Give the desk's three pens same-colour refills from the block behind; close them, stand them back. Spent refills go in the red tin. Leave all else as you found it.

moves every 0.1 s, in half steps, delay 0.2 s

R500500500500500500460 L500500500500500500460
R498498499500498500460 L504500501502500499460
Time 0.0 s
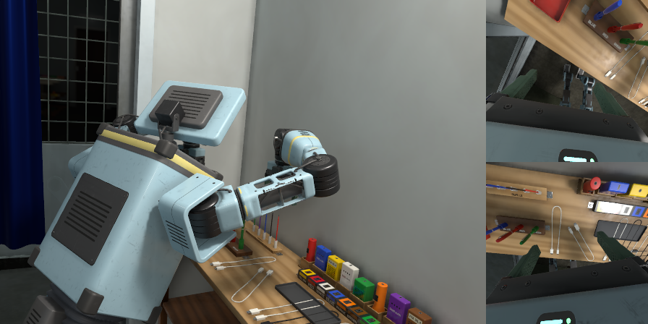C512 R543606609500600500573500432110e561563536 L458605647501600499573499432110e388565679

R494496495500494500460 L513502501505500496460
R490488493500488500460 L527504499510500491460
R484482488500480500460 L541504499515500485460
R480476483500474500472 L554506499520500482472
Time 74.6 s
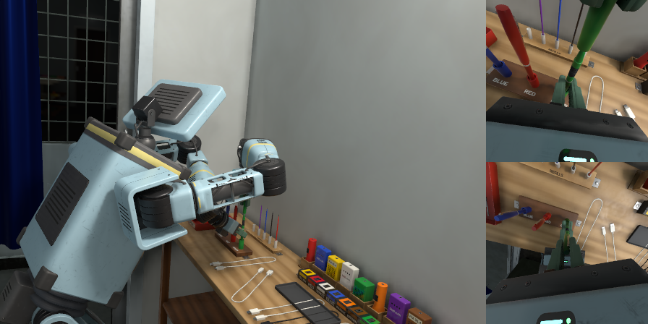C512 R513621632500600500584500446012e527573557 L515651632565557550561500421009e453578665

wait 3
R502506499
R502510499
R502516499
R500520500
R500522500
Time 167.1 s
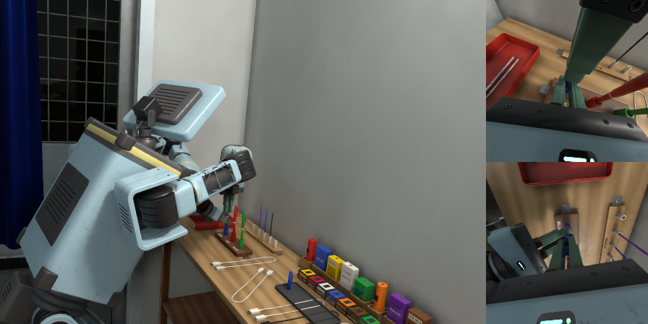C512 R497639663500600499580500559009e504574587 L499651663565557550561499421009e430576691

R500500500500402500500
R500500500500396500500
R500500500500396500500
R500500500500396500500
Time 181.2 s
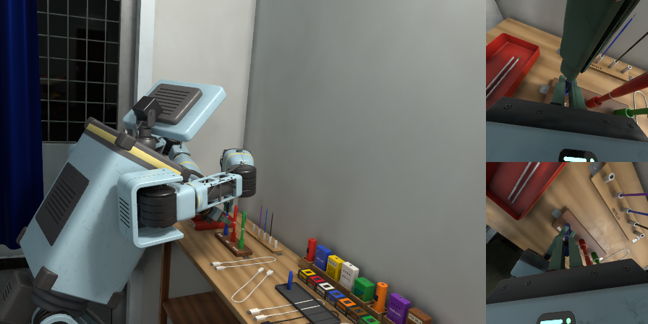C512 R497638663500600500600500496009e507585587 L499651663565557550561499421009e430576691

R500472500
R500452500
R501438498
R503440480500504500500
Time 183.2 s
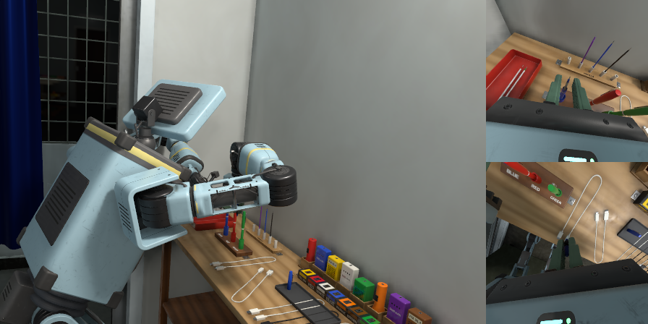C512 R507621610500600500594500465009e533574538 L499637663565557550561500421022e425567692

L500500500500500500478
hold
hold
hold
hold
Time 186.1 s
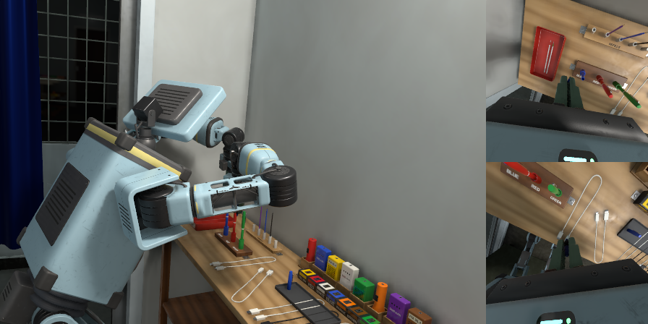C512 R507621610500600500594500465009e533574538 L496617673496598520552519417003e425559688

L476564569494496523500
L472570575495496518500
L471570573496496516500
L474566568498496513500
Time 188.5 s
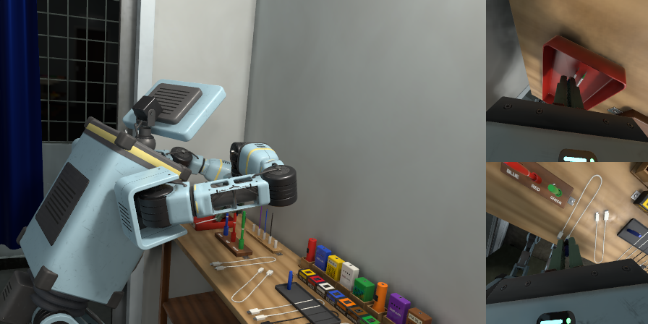C512 R507621610500600500594500465009e533574538 L486665704451587504547531418011e441595682

hold
hold
hold
hold
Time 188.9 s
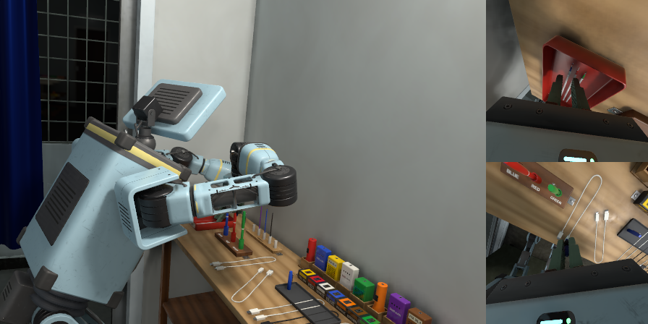C512 R507621610500600500594500465009e533574538 L486665704451587504547531418018e441595682

hold
hold
L500488500499500498500
L500472500501500496500
L500450500502502493500e479450521
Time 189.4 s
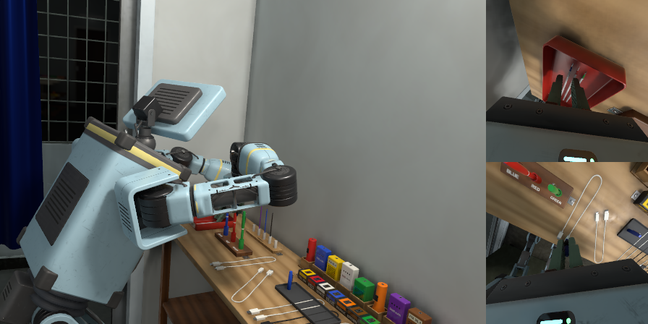C512 R507621610500600500594500465009e533574538 L486664704451587504547531418018e441595682

L503430497504502491504
L514416490502502485500
L525412478500502477500
L538420466498502471500
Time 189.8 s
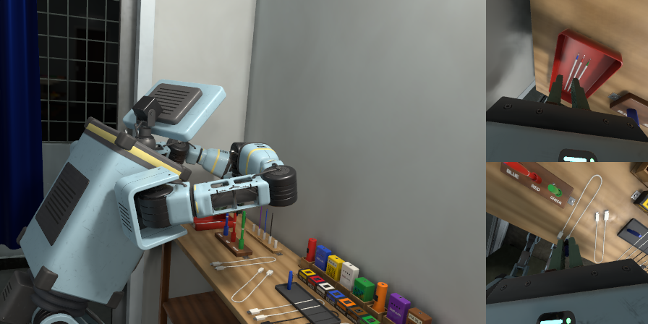C512 R507621610500600500594500465009e533574538 L487652704457590507548529418022e437586686

L552432456495502468500e482454503
L558442450494502466500e493460498
L561446445494500466500e493466496
L566454441496502466500
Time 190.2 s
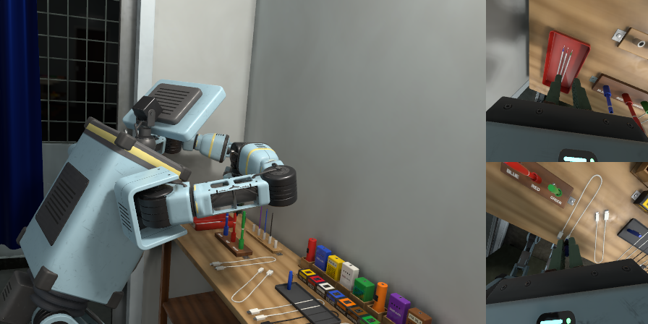C512 R507621610500600500594500465009e533574538 L496635696478597505552516416022e431574689

L572464438501504466500
L574478433506504469500
L576490430510506470500e524488474
L575498428513508473500e532490466
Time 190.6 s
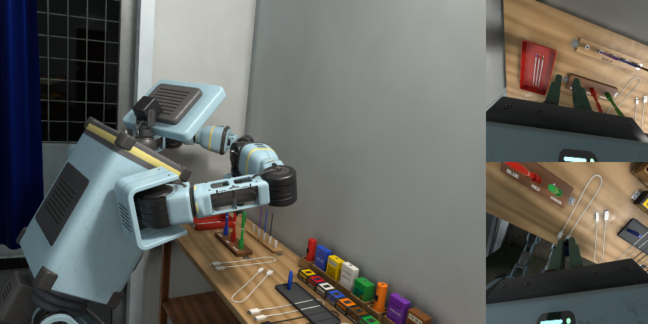C512 R507621610500600500594500465009e533574538 L511625682503600504553502415022e431568687

L572504431514508475500e537496462
L568510439512508478500e537502462
L558514450511506480500e528502467
L538520472507502488500
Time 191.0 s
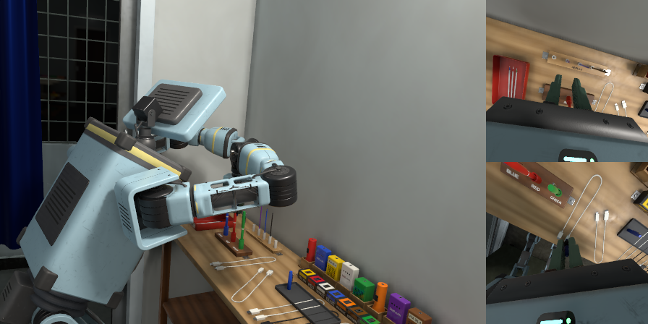C512 R507621610500600500594500465009e533574538 L525625668521597512549500413022e438567680

L516522491
L504514501499500498500
L501506502
hold
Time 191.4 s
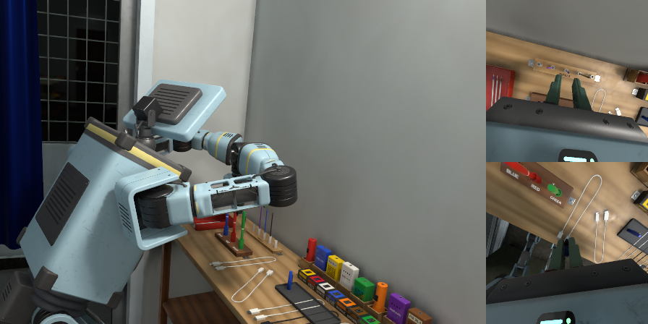C512 R507621610500600500594500465009e533574538 L534629661530594516547500412022e443568675

hold
hold
L504510501
L509522504500502500500
L514536506
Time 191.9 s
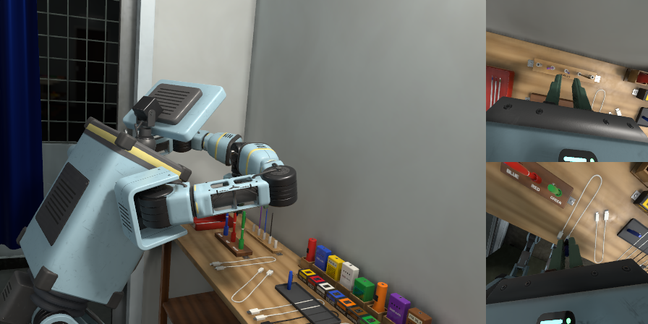C512 R507621610500600500594500465009e533574538 L534630661530594516547500412022e443569675

L517544508
L516540506
L512528505
L505512503
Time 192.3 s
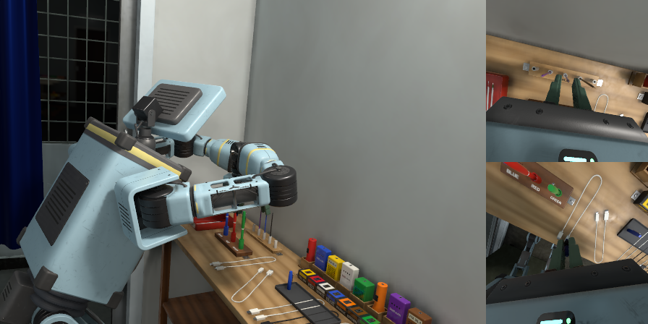C512 R507621610500600500594500465009e533574538 L537638663530594515546500411022e446574674

hold
L500500500
L500500500501500502478
hold
hold
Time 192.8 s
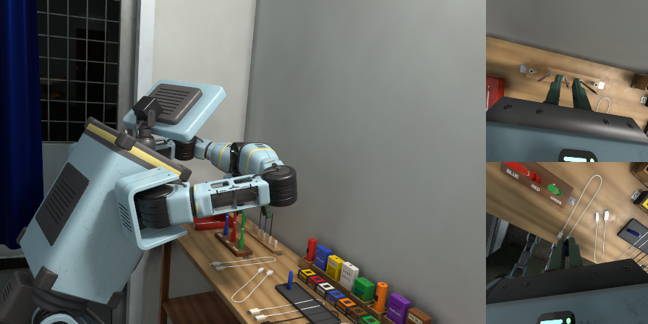C512 R507621610500600500594500465009e533574538 L538640663531594515546500411022e447577673

hold
hold
hold
hold
L501488502
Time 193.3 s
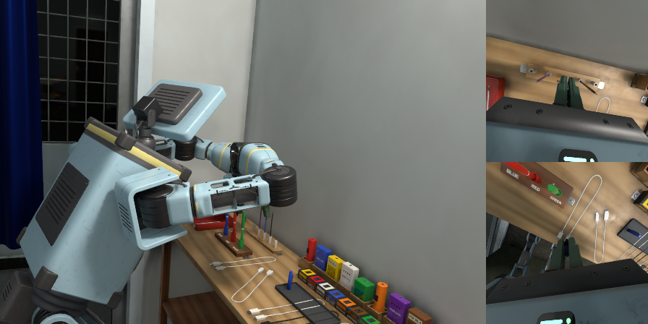C512 R507621610500600500594500465009e533574538 L538640663530594515546500411003e447577673

L501474502
L500452500502500499500e496472495
L496434499e493460496
L483422492e486454502
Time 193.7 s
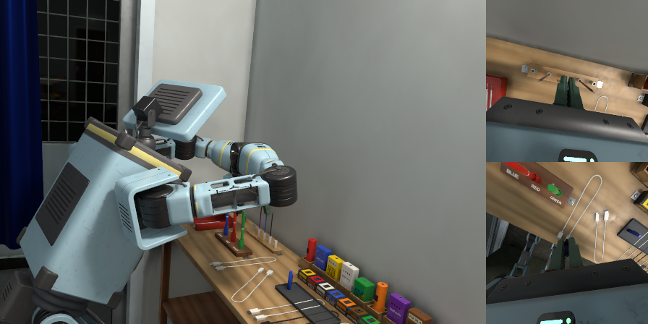C512 R507621610500600500594500465009e533574538 L538637663530594515546500411003e447576673

L468422484500498500500e474448510
L452426485498494501500e462446519
L437432491498494501500e450446529
L421454508500494500500
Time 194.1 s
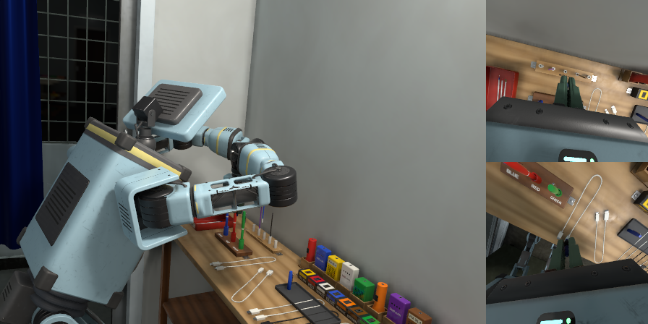C512 R507621610500600500594500465009e534574538 L533620661530594516547500412003e443566674

L410478522500492500500
L406494527
L407498523499494502500
L416502503e437484533
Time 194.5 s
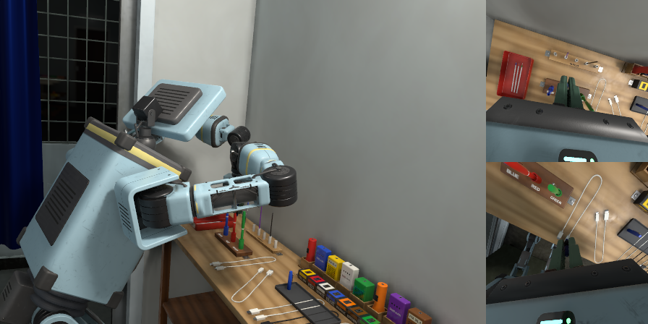C512 R507621610500600500594500465009e533574538 L516611663530594518552500414003e430556683

L430506483e453482518
L457512481
L481516491
L495512497
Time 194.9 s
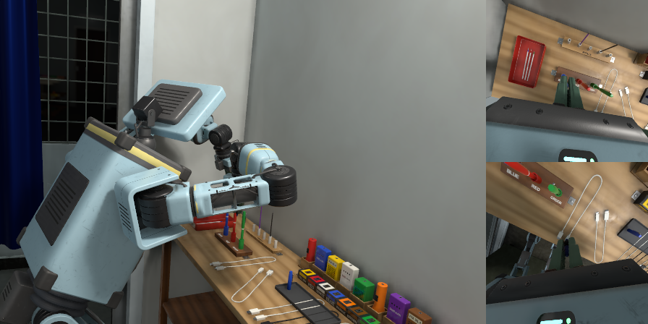C512 R507621610500600500594500465009e533574538 L499612663529594518553500415003e416553690

hold
L500500500
hold
hold
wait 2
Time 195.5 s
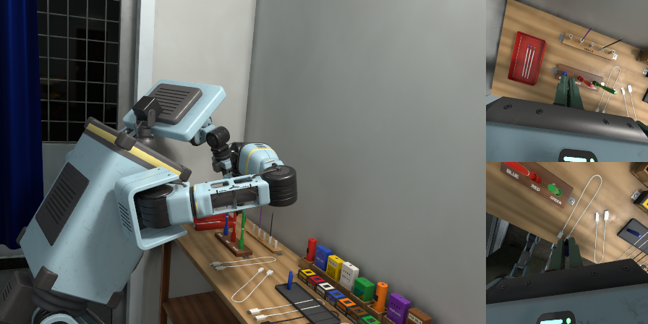C512 R507621610500600500594500465009e533574538 L497614663528594518553500415003e415553691

L504502499
L505506496
L505514496
L502520499
L500530500
L500540500
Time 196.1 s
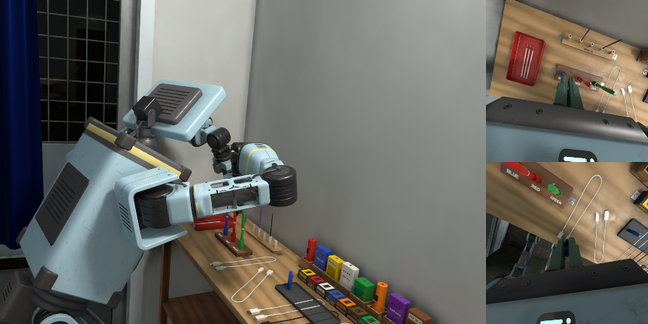C512 R507621610500600500594500465009e533574538 L498615662528594518553500415003e416554691

L500556500
L500566500e512524505
L500564500e513522502
L500556500
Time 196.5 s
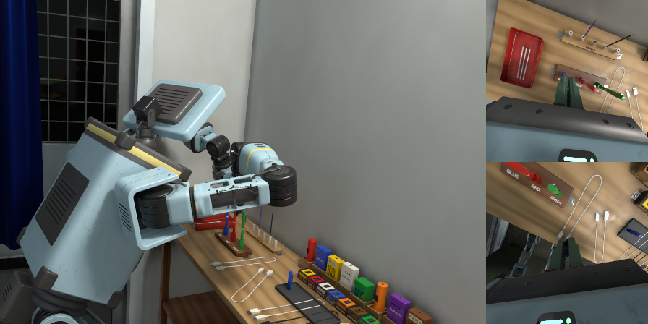C512 R507621610500600500594500465009e533574538 L498624662528594518553500416003e418558692

L500540500
L500524500
L500508500
L500502500
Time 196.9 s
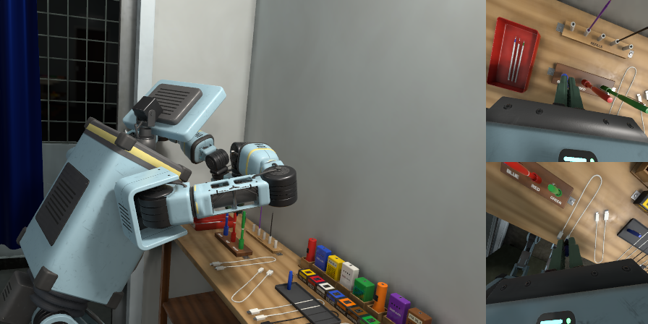C512 R507621610500600500594500465009e533574538 L498636662528594518553500415003e420563693

hold
hold
L500500500502500499519
hold
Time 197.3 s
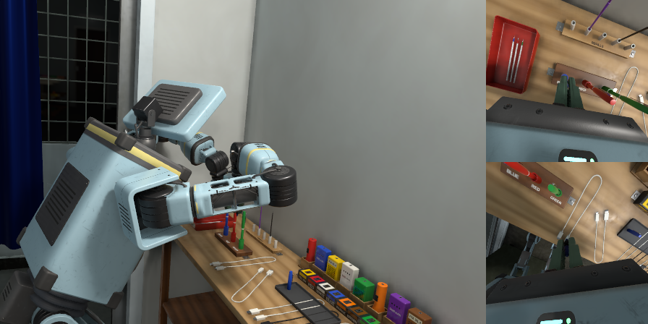C512 R507621610500600500594500465009e533574538 L498637662528594518553500415003e420563693

L500500500500500500500
hold
R499500504 L500500500501500498500
R498500509 L500502500504500493500
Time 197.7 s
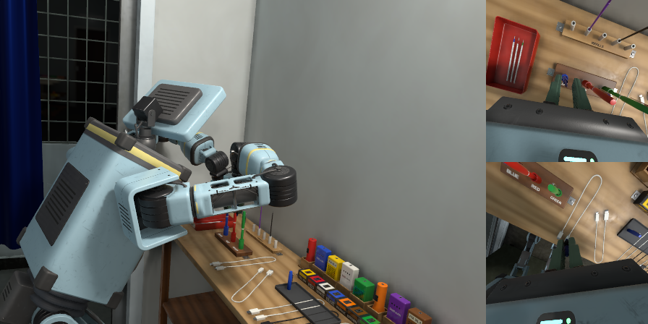C512 R507621610500600500594500465009e533574538 L498637662529594519553500415022e421563693

R497500518500498500500 L501506502509498487500
R496500528500494500500 L499508502513496480500
R493500541500492500500 L499512502518494474500e501496498
R490500553500492500500 L499514502521494471500
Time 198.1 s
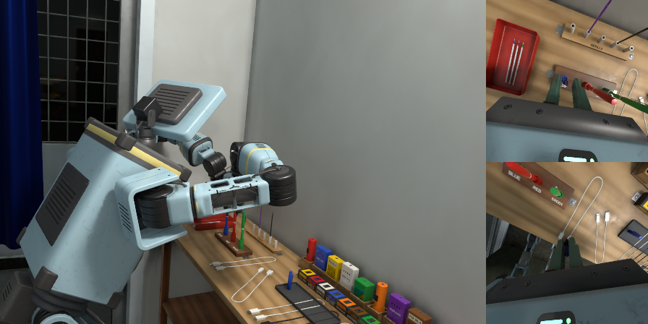C512 R506621612500600500594500466009e533574540 L498638662533592522554500416022e420563693

R487500564500490500500 L499518502522494469500
R485500577500486500500 L501528502522494469500
R484500590500484500500 L503534503521496471500
R482500597500484500500 L506538505521496471500
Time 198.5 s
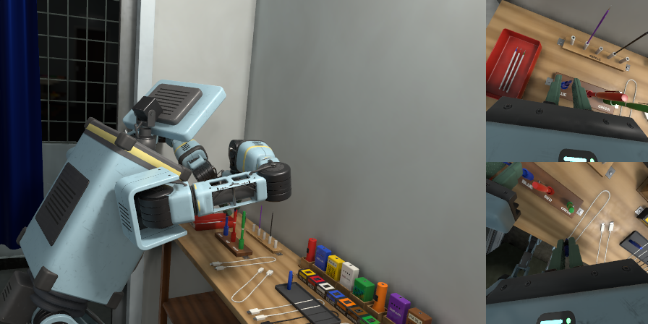C512 R504621623500600500596500472009e530574551 L498641663550579536558501418022e421564693

R482498597502484499500 L506534505516496477500e531540491
R483498592502484499500 L502526501510498485500e523526491
R486498583502486499500 L502512499508500491500
R488500572501488498500 L500504500503500497500
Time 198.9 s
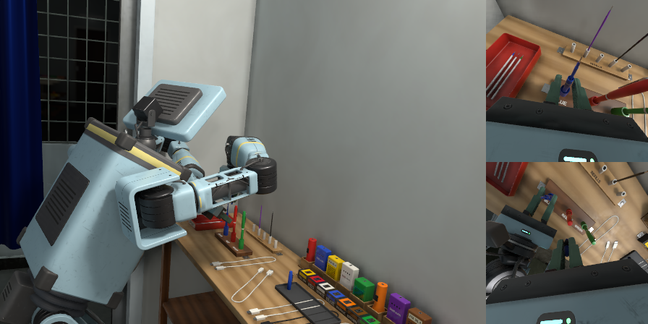C512 R501620644499600499599501484009e520575570 L498649663563561548561500420022e428574692

R491504557501490498500
R495510539502492499500
R496514524
R499514511
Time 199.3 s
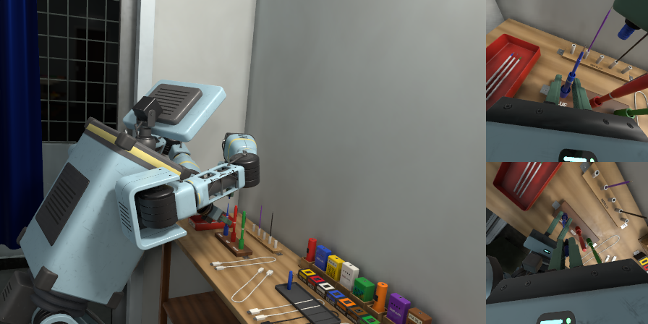C512 R498621660500600499600500494009e508576584 L499651664565557550561500421022e430576691

R499510504
hold
hold
hold
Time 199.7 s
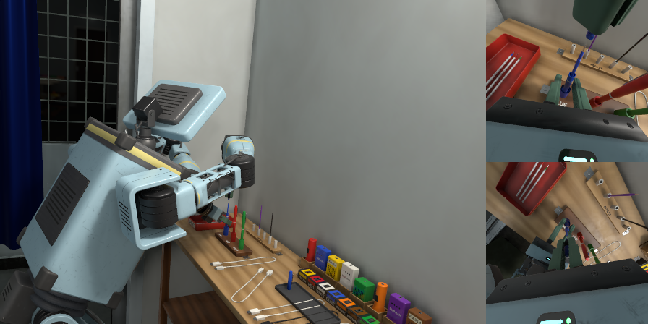C512 R497623663499600500600501496009e505577587 L499651663565557550561500421022e430576691

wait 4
R502502499
R502506499
R500510500
R500510500
R500510500
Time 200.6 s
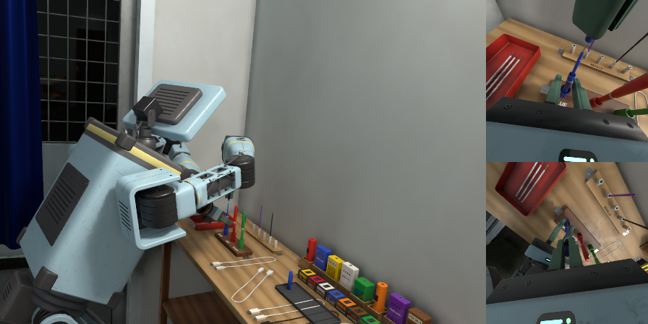C512 R498624663499600500600501495009e505578587 L499651663565557550561500421022e430576691

R500512500
R500512500
R500512500
R500510500
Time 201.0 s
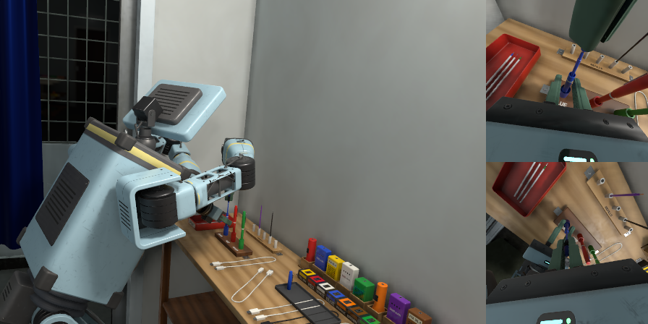C512 R498627663500600500600500495009e506579587 L499651663565557550561500421022e430576691

R500510500
R500510500
R499512498
R499512498
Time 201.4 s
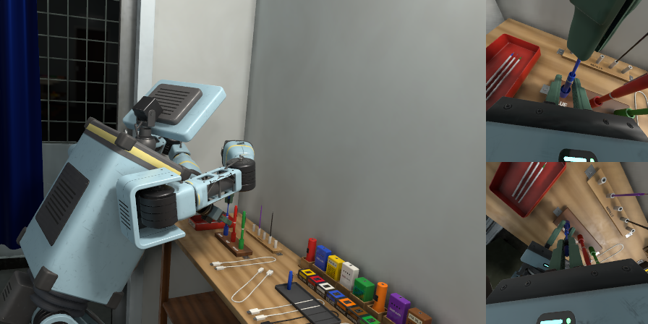C512 R498629663499600500600501495009e506580587 L499651663565557550561500421022e430576691

R500500500
R501500502
hold
hold
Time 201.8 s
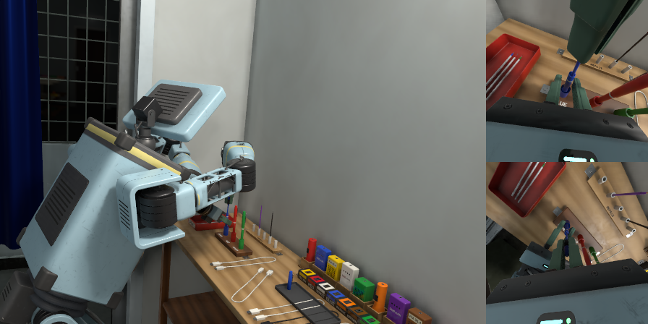C512 R498629663499600500600501495009e506580587 L499651663565557550561500421022e430576691

hold
hold
R500494500
R500490500
R500486500
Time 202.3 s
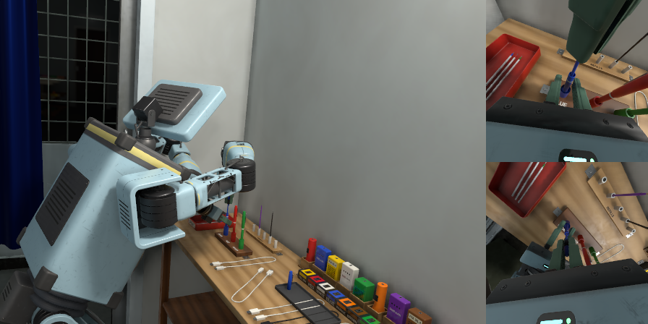C512 R498629663499600500600501495009e506580587 L499651663565557550561500421022e430576691

R500488500
hold
R500498500
hold
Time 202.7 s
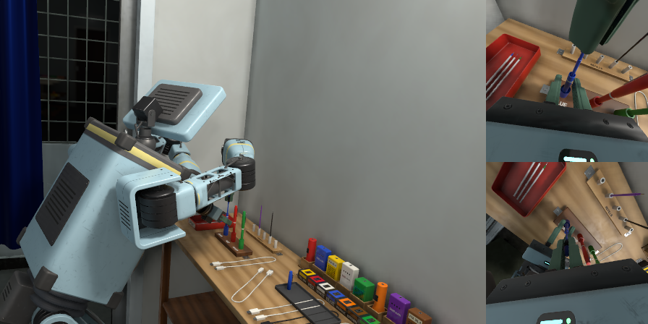C512 R498627663499600500600500495009e506579587 L499651663565557550561500421022e430576691

hold
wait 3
R500504500
R498506499
R498510499
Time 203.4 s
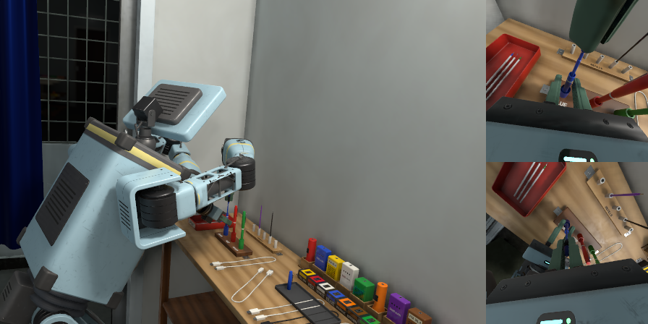C512 R498627663499600500600501495009e506579587 L499651663565557550561500421022e430576691

R500510500
R500512500
R500512500
R500512500
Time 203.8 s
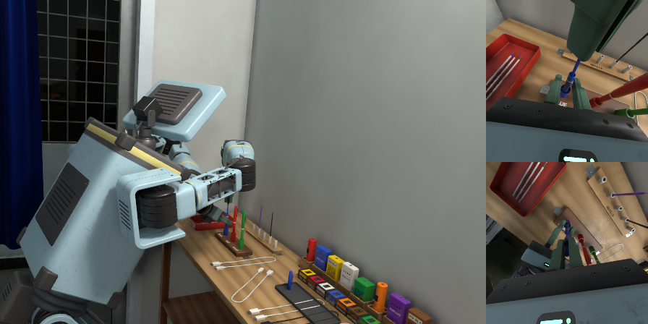C512 R497629663499600500600501495009e506580587 L499651663565557550561500421022e430576691

R500510500
R500510500
R500512500
R500512500
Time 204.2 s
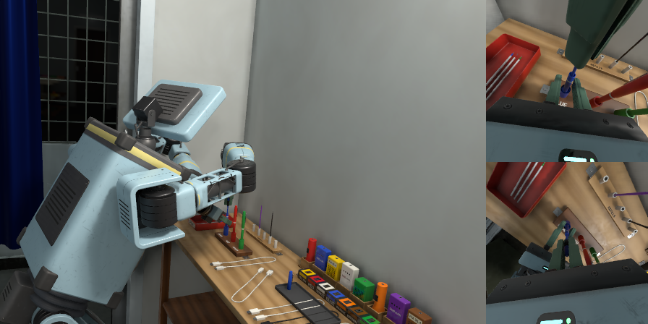C512 R497631663499600500600501495009e507581587 L499651663565557550561500421022e430576691

R500512500
R500510500
R500510500
R500512500
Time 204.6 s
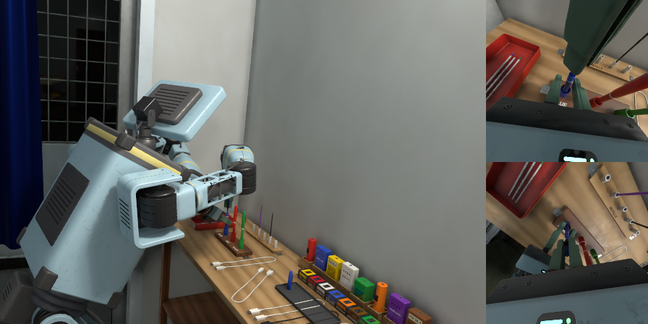C512 R497634663499600500600501496009e507583587 L499651663565557550561500421022e430576691

R500512500
R500512500
R500512500
R500510500
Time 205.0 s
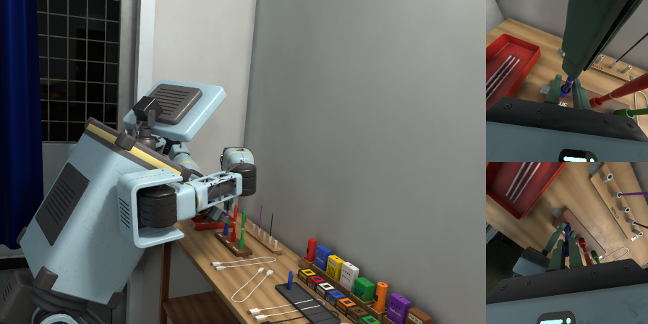C512 R497636663500600500600500495009e507584587 L499651663565557550561500421022e430576691

R500508500
R500506500
R500504500
hold
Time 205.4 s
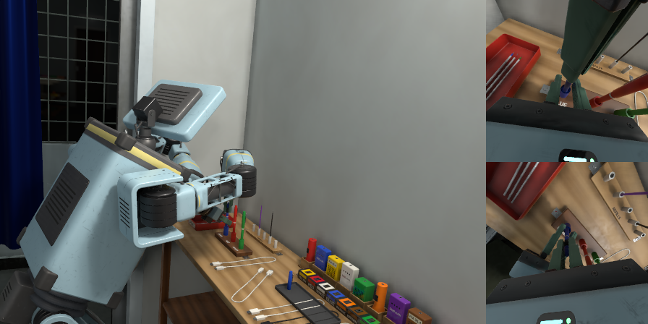C512 R497638663500600500600500495009e507585587 L499651663565557550561500421022e430576691

hold
L500500500500500500478
hold
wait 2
R500502500500524500500
